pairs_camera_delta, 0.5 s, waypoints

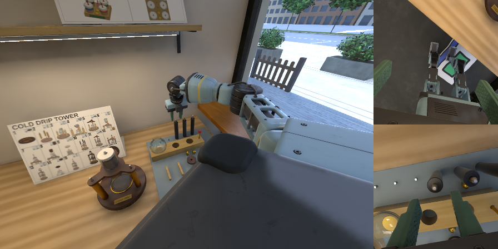R -60 -42 774, -7 68 73, 91 -26 32, 40. L -323 145 83, 0 79 62, 64 -47 60, 110. Base. Head -50 38. Camera 635, 0 -79 -62

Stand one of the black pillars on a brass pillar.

R: position x=-6 y=+40 z=+52 rotation rx=+0.4 ry=+0.0 rz=+0.0 | L: position x=+0 y=+0 z=+1 | base forward=+0 left=+0 turn_left=+0.0 | head pan=+0.0 tilt=-0.1
